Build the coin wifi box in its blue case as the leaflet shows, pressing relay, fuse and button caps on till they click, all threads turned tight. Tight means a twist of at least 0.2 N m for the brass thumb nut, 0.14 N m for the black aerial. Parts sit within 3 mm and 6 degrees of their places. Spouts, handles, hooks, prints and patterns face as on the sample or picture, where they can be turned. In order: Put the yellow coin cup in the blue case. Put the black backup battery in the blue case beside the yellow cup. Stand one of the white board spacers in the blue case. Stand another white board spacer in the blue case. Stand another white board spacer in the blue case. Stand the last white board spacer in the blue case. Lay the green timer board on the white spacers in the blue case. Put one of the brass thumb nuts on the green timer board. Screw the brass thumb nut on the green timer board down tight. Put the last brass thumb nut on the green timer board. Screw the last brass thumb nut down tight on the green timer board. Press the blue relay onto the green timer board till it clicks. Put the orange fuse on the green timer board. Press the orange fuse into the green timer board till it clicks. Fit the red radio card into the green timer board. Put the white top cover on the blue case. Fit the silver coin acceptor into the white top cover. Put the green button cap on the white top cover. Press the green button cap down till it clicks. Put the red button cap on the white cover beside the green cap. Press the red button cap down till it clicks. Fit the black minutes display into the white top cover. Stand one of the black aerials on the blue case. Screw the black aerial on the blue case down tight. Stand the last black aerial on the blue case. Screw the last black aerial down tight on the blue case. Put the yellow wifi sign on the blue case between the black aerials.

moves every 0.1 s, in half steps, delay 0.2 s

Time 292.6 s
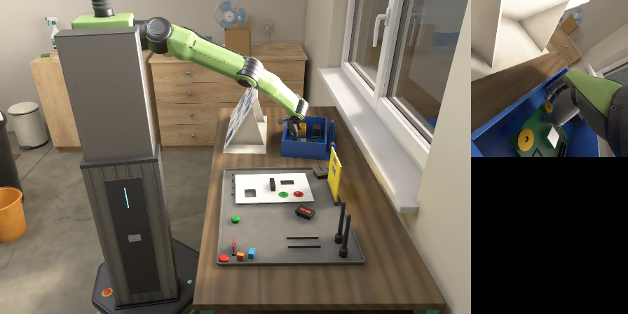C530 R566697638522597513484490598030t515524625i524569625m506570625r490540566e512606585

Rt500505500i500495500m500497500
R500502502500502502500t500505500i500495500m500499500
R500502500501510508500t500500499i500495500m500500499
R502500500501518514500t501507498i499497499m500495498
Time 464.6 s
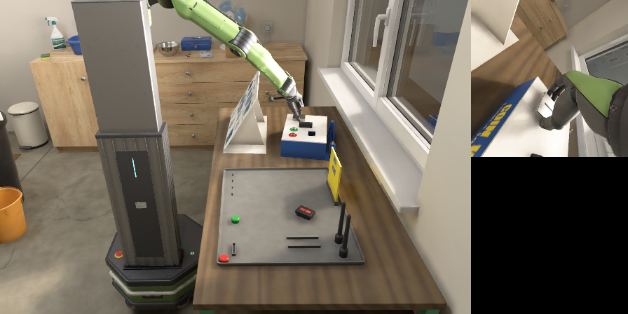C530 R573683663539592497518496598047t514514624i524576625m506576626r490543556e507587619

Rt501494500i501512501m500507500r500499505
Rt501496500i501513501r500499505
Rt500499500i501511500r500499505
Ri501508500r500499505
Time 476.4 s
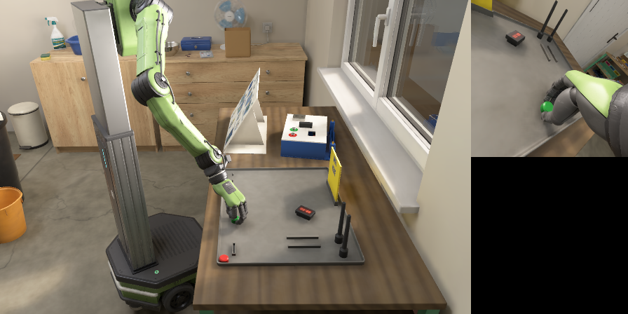C530 R499703500500600500570500429021t515527624i524563625m507564625r490540565e438595520

R500502500r500500497
Rr500500497
Rr500500497
R504494499498502499500t501517495i499492498m500490496
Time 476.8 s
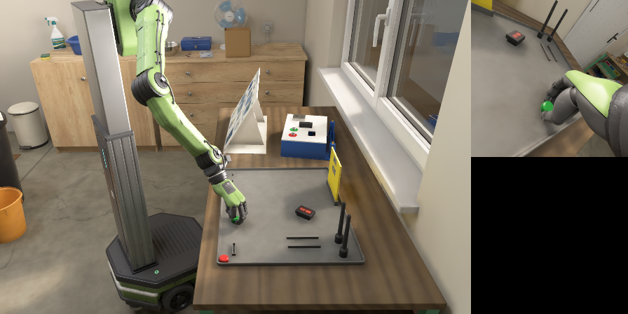C530 R498703500500600500570500429020t515528624i524563625m506564625r490540561e438596520

R514484496496502499500r500501497
R532476491493506496500
R553478483488510492500
R575478475485514489500t500514496i499494498m500492497r500501499
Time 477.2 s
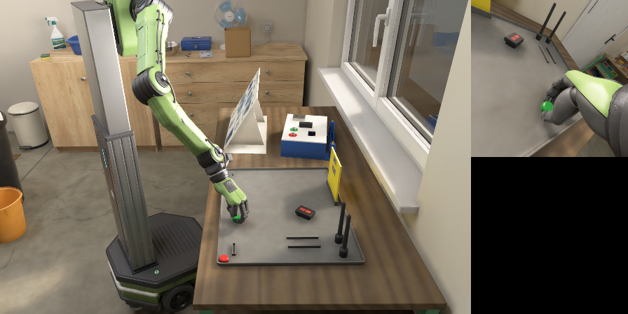C530 R500701500501600498569498428020t515528624i524563625m506564625r490541557e439595519

R585474469483520488500
R589468469481524488500r500502499
R588462473483528488500t501516495m499491496
R583458475485532489500t501518495i498493498m499490496
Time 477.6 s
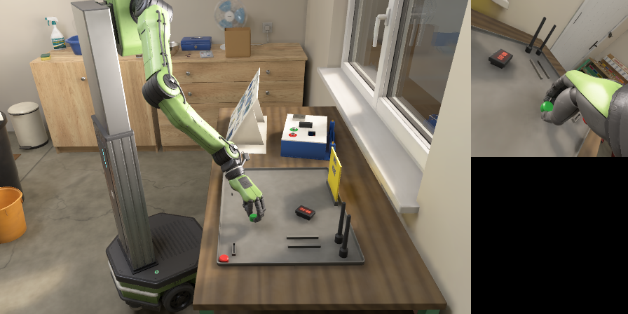C530 R516696494507599487559485421020t515528624i524563625m507564625r490542556e445598522

R574456479488534492500t501519495i498492498m499489496
R561458485492534493500t501520494i498491497
R550460492495536494500
R542464500497536497500
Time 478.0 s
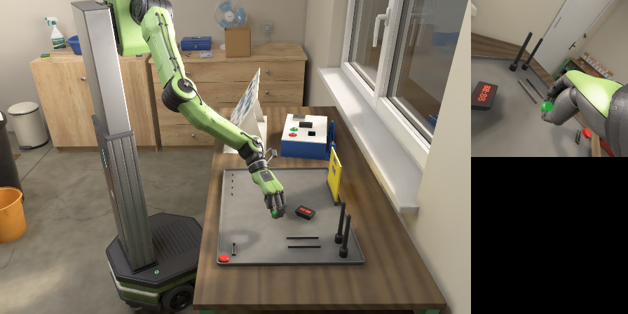C530 R533688488509596475538473412020t515528624i523563625m506564625r490543556e457605530

R536466507501536498500t501514496i499495498m500492496
R531468514504536499500
R525472522506536500500
R520474531510534503500m500492497
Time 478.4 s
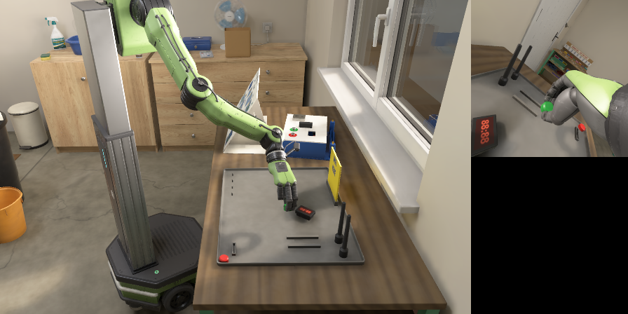C530 R541681489504596473513472405020t515528624i523563625m506564625r490543556e469607539

R517476539511534504500
R516478545513532504500
R514480550516530503500
R511482552515528505500
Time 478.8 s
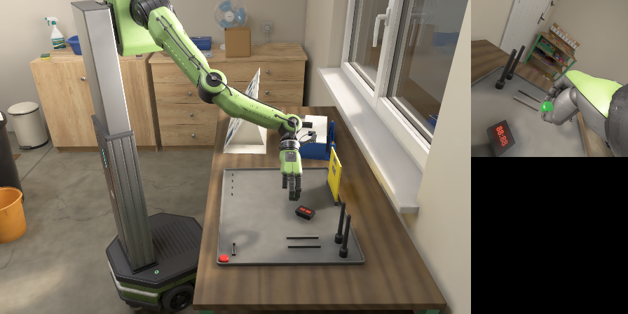C530 R545676496497598480489480403020t515528624i523563625m506564625r490543556e482605548

R509484551513524504500
R507488544511520504500
R505490537510516503500
R504492526508510502500
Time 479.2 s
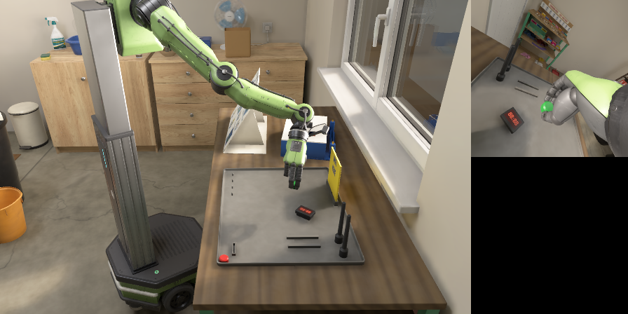C530 R548673507491599491471489405020t515528624i523563625m506564625r490543556e491601555

R502496513
hold
Rt500514496m500491497
hold
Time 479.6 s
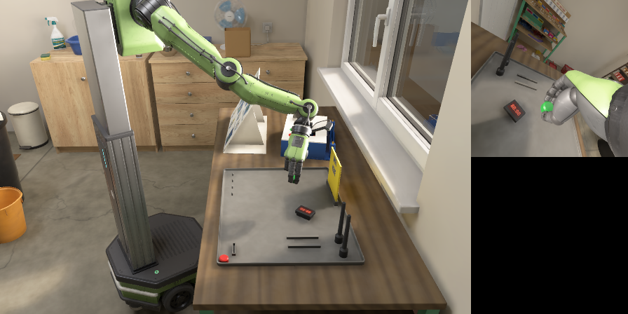C530 R548672512490599496466493406020t515528624i523563625m506564625r490543556e495599559

B500500503
B500500513
B500500528
R501498504 B500500544
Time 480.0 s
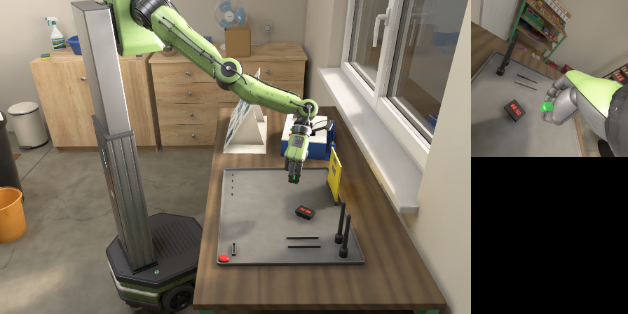C530 R549672512490599496466493406020t515528624i523563625m506564625r490543556e495599559

R502498507 B500500556
B500500565
B500500572
R499500502 B500500575
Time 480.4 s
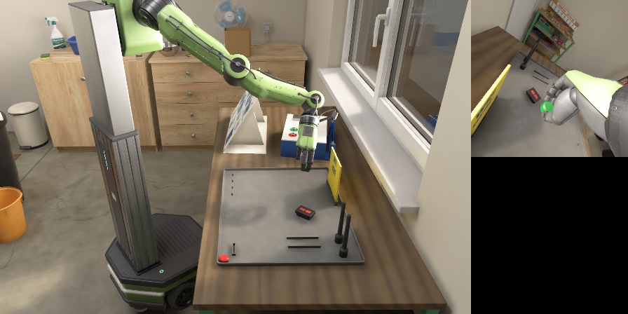C530 R562672534491599495479493402020t515528624i523563625m506564625r490543556e502599571

B500500575
B500500572
B500500567
B500500558
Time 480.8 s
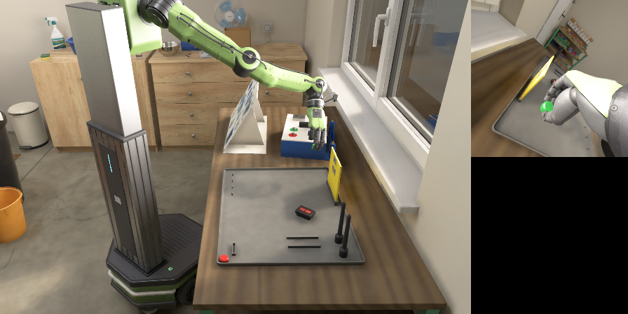C530 R577672572492599493501493400020t515528624i523563625m506564625r490543556e510599594

R500498497 B500500546
B500500532
B500500518
R500500497
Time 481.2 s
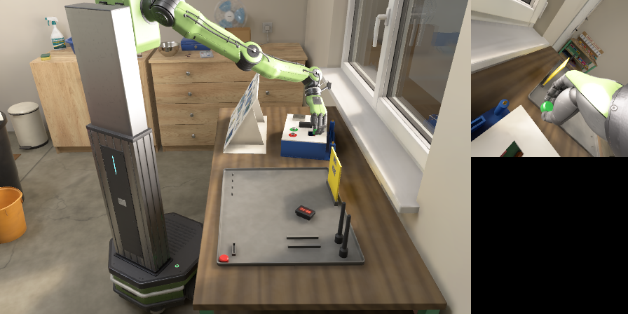C530 R582672602493599492516493402020t515528624i523563625m506564625r490543556e513599615

R500500494
hold
R500500500
hold
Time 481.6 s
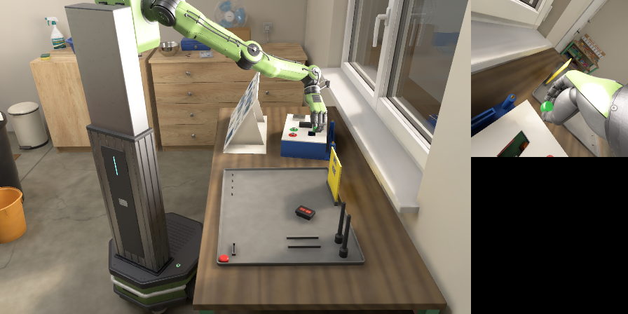C530 R583672604493599491518493402020t515528624i523563625m506564625r490543556e513599618

hold
R494494514503506503500
R486490532505514506500
R478486550508520509500
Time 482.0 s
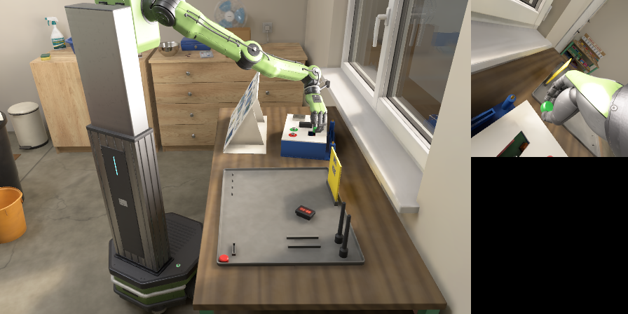C530 R583672605493599492518493402020t515528624i523563625m506564625r490543556e513599618

R470486562509524510500t499514496
R464484573509528510500
R458486582510532508500
R454496580506536503500
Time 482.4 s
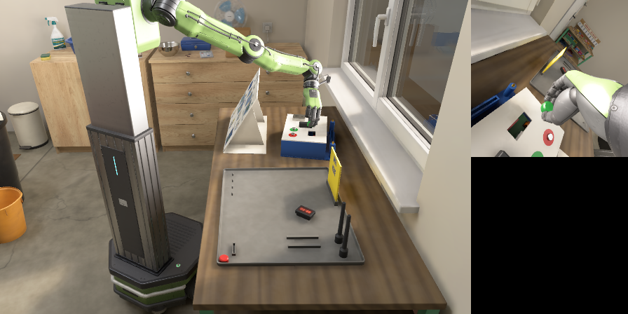C530 R578669616486599500503500400020t514528624i523563625m506564625r490543556e515595625

R454510569500536497500
R458526549495530491500
R467534530492526488500t501515496m500490496
R475536512492520488500
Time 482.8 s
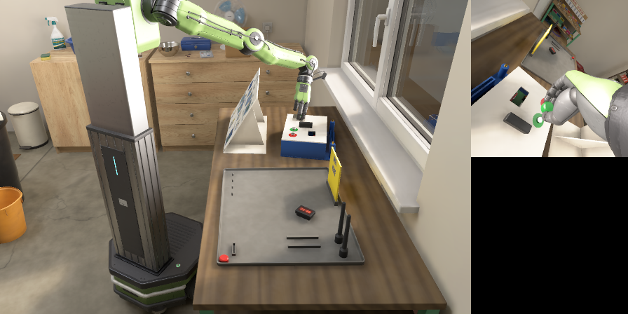C530 R568669632487599506478503402020t514528624i523563625m506564626r490543556e515590636

R481532503492514488500m500489496
R484530501493512490500t501516496
R489524499495510491500i499494498m499489495
R493514498t502517495
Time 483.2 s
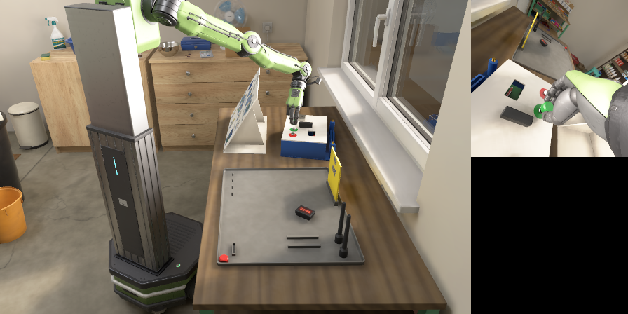C530 R564677634496600501465499406020t514528624i523563625m507564626r490543556e512593640

hold
R500500500500500500500t502518495
Ri499493499
R500500500
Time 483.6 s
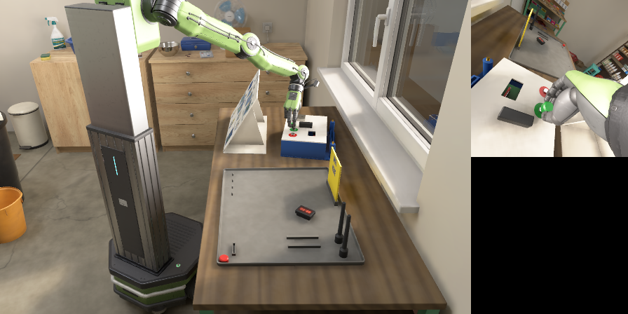C530 R563679634499600499462499407020t515528624i523563625m506563625r490543556e511595640

hold
hold
hold
hold
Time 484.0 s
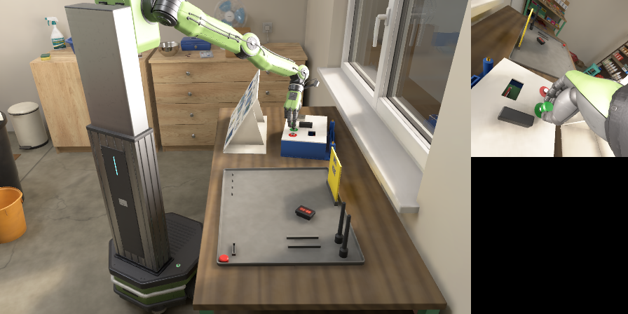C530 R563679634499600499462499407020t515528624i523563626m506563625r490543556e511595640

hold
R504504499500498497500
R507508496502498496500
R506510497503496497500
R503508500501494499500
R500510500500494500500
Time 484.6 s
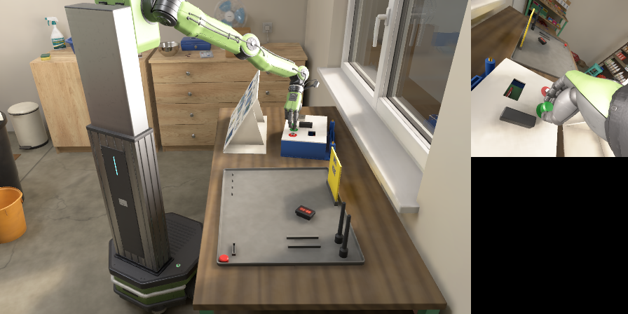C530 R564681633501600500463500407020t515528624i523563626m506563625r490543556e511596640

R499510501500494500500
Rt500518495
hold
hold
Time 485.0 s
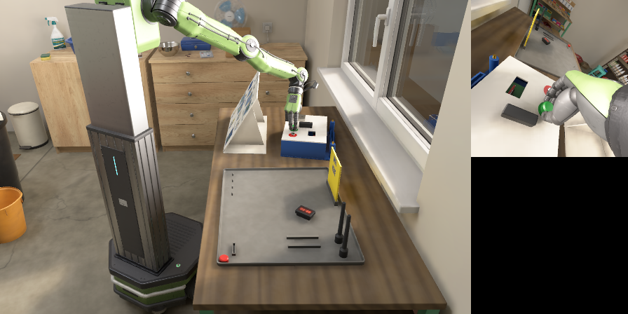C530 R564682634501600501467501405020t515528624i523563626m506563625r490543556e510597639

hold
hold
hold
R500500500499498499500
R500502500
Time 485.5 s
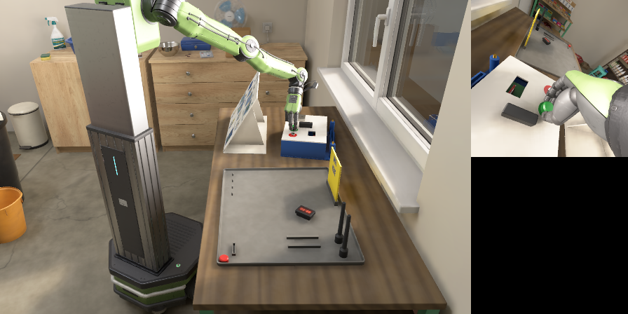C530 R564683634501600501467501405020t514528624i523563626m506563625r490543556e510597639

R500504500499498499500
R500504500500498500500
Rt501519494i499493497m500489495
Rt501520494i499492497m500488495
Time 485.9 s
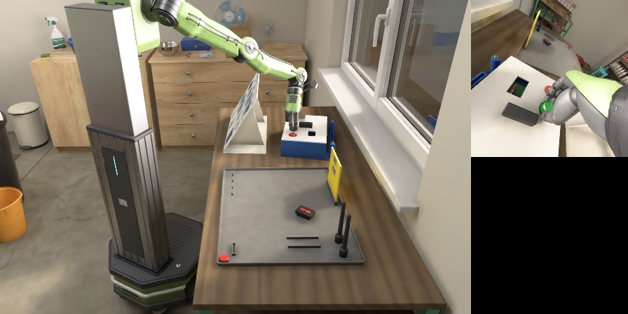C530 R564683634502600500469500405020t514528624i523562625m506563625r490543556e509599638

hold
Ri499493498
hold
hold
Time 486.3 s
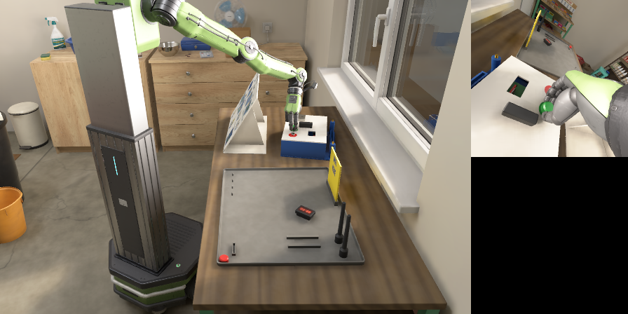C530 R564683634502600500469501405020t514528624i523562625m506563625r490543555e509599638

Rt501510498i499496499m500494498
Rt500499500i500499500m500499500
Rt500498500i500501500m500501500
Rt500498500i500503500m500503500
Rt500497500i500504500m500504500
Rt500493500i500509500m500508500r500499502
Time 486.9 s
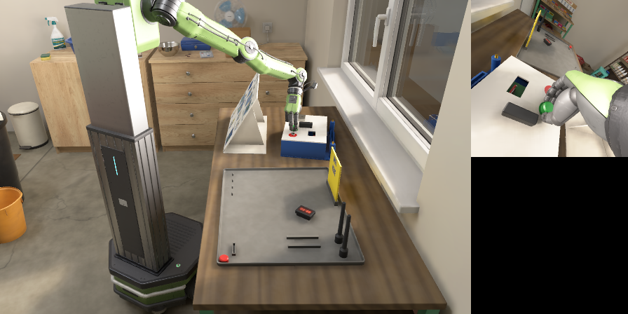C530 R564683633502600500469501405024t514525625i524563625m506565625r490543556e509599638

Rt501494500i500509500m500508500r500499505
Rr500499506
Rt501499500r500499505
Rr500499505
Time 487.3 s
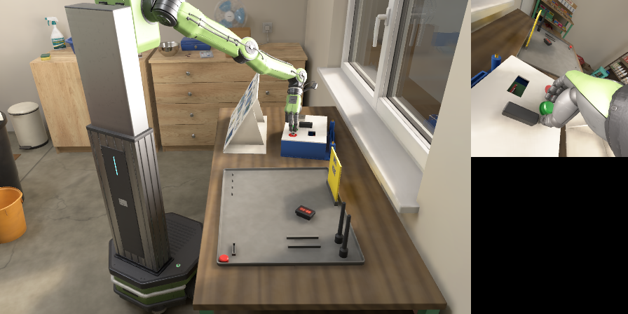C530 R564683634502600500469501405038t514519625i524572625m506573625r490542559e509599638

Rr500498504
Rr500499503
hold
hold
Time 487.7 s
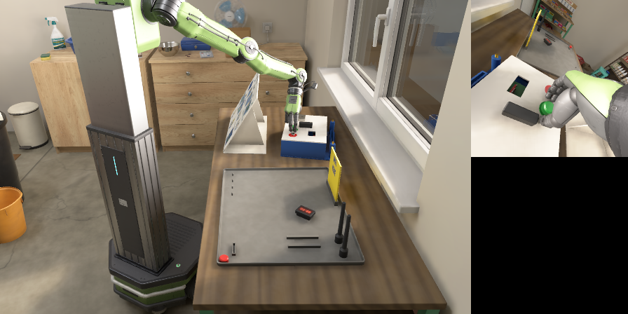C530 R564683634502600500469501405040t515519625i524574625m506575625r490540565e509599638

R499488501499504501500
R499478501497508503500
R499474501497510503500
R500480500499510501500t500505500i500496500m500496500
R500488500t500506500m500495500
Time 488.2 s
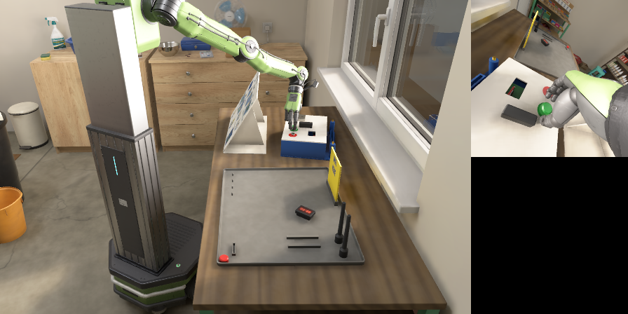C530 R564680634501600499466499406040t515519625i524574625m506575625r490540566e510598639

Ri500496500m500495500
Rt500505500i500496500m500495500
Rt500505500i500496500m500495500
Ri500496500m500495500
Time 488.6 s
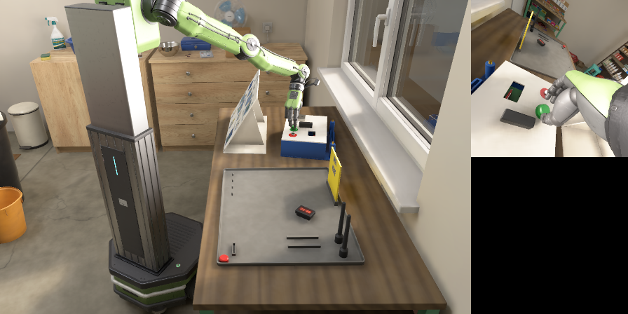C530 R564678633500600498462498407030t515524625i524570625m506569625r490540566e511596639

Rt500505500i500496500m500495500
Rt500505500i500496500m500495500
Ri500496500m500495500
Rt500505500i500496500m500495500
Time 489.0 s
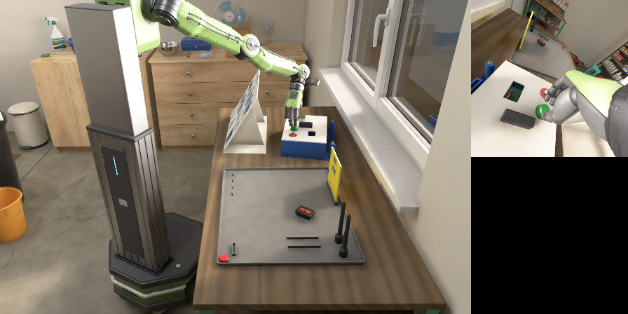C530 R564678634500600498462498407019t515530625i524565625m506563625r490540566e511596639

Rt500505500i500496500m500495500
Rt500505500i500495500m500495500
Rt500505500i500495500m500495500
Rt500505500i500495500m500495500
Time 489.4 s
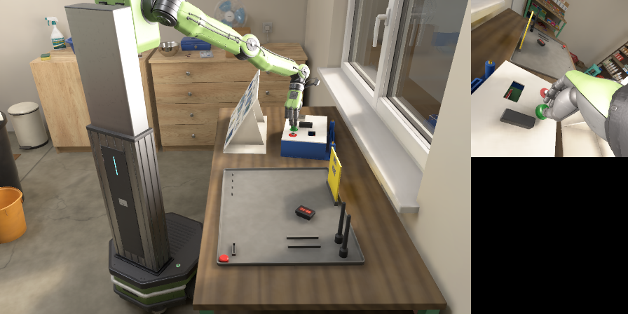C530 R564678634500600498463498407007t515536625i524560625m506557625r490540566e511596639

Rt500505500i500495500m500496500
R500504500500498500500i500495500
R500510500501496499500t500504498i500499499m500498499
R500512500501496499500t500510496i499497498m499495497r500500499
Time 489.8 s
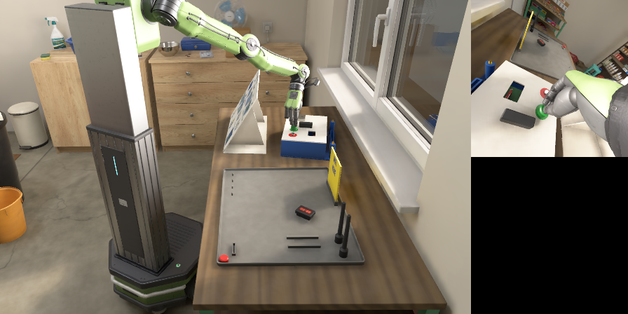C530 R564678634500600498463498407000t516541625i524554626m506552626r490540566e511596639

R499512499501496499500t501516494i498494497m499492496r500500497
R499512499t501518493i498492497m499492496
Rr500500497
Rr500500497
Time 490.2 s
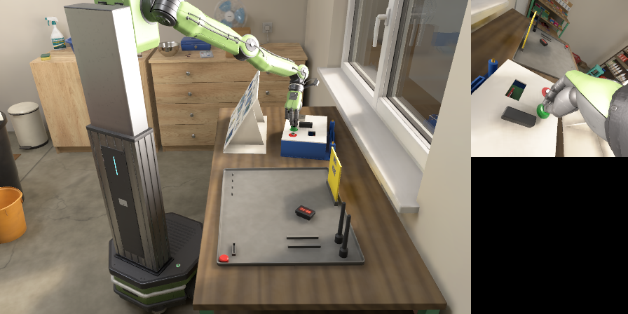C530 R564679634501600500465500406000t516544624i523552625m506549624r490540564e511597639

hold
Rr500500497
R499514499500496500500
R499518499500494500500r500501497
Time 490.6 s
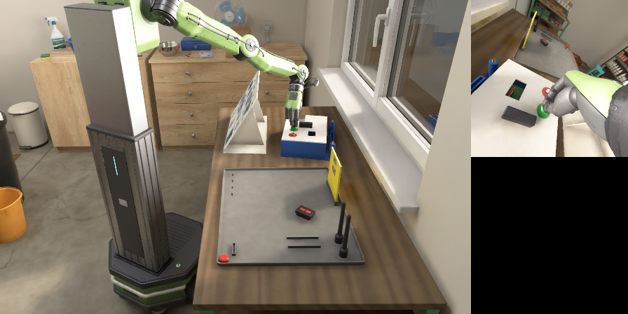C530 R564679634501600500465500406000t515545624i523552625m506549624r490540561e511597639

R500524497500492500500
R501530499501492499500r500501498
R503534497501490499500r500501499
R503538497r500501499
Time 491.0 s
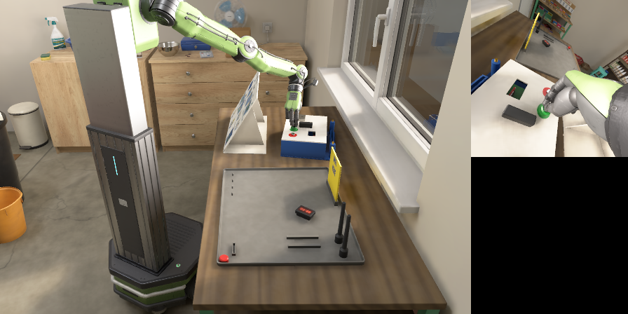C530 R564680634502600500469501405000t515545623i523552625m506549624r490541557e510598638

R503540497501494501500
hold
hold
R514512501500500503500
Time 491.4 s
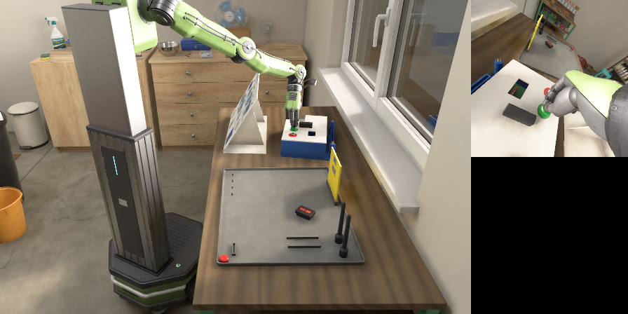C530 R564680634503600501472501404000t515545623i523552624m505549624r490542556e509600637

hold
Rt502515494r500501499
hold
hold
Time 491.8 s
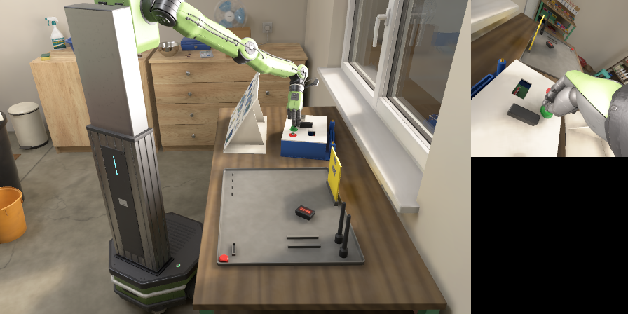C530 R567680634502600500472501404000t515546623i523552625m505549624r490543556e510599637

R497502500
R499494499497502503500
R499492499
hold
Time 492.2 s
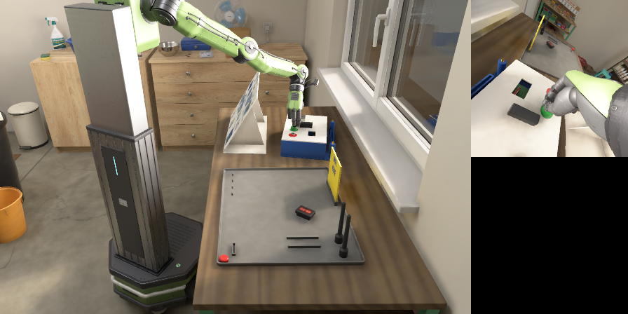C530 R566680634502600501472501404000t516546623i524552625m505549624r490543555e510599637

R499496501
hold
hold
hold
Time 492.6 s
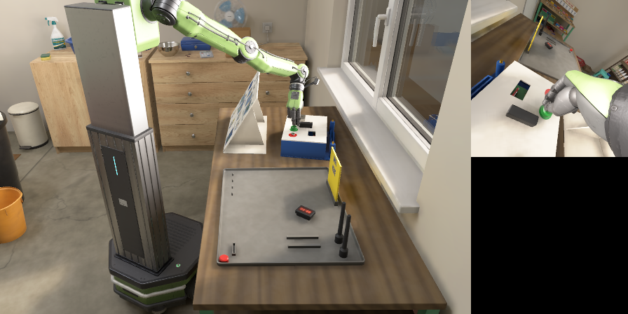C530 R566678634502600500472500404000t516546623i524552625m505549624r490543555e510599637

hold
Rt500506497i499497499m500497499r499501499
Rt499500499i500499500m500500501r499500500
Ri500499500r500499502
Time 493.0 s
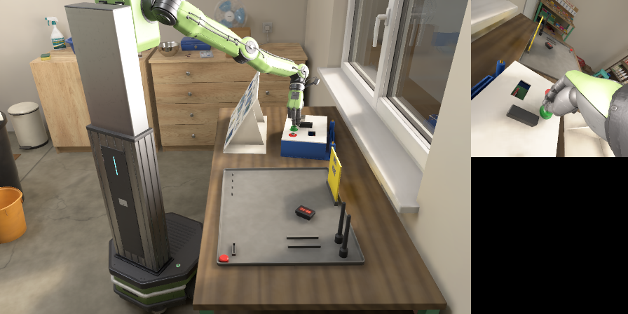C530 R566679634502600500472500404000t516546623i524552625m505549624r490544555e510599637

Ri500499500r500498504
R500498500499500501500t500502499
R501484501497502503500r500499503
R504468499496504504500
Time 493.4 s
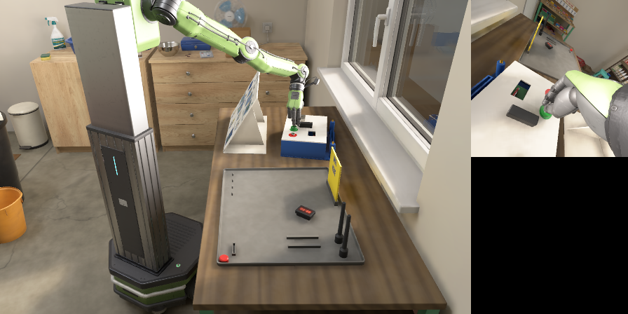C530 R566679634501600500472500404000t516544623i524553625m505549625r490542558e510599637

R510454496498506504500
R517446489500506506500m500500499
R524452473499500501500t499496500i500504500m500507500r500499502
R526468457496490498500t499484501i501514500m500518501r500499504
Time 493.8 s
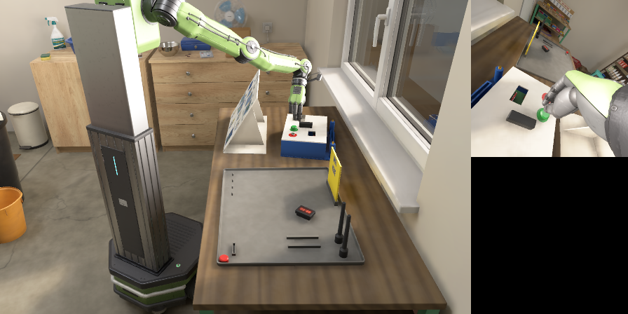C530 R568671634499600498469498405000t516543623i524553626m505549625r490542560e511598636

R520490457493484495500t499476501i500519500m500519501r500499505
R513508467493484493500t500479501i500517500m500519501r500500504
R507514478495486494500t500488500m500511500
R502512487496490496500t500496500
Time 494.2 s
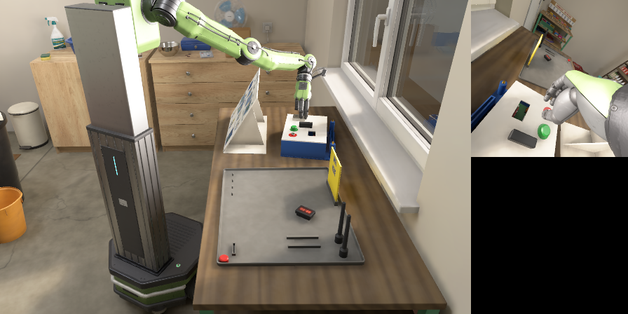C530 R573666626500600494476495403026t515526624i524568626m505567626r490540564e512598630

R500506494497494497500
Rm501500499
hold
hold
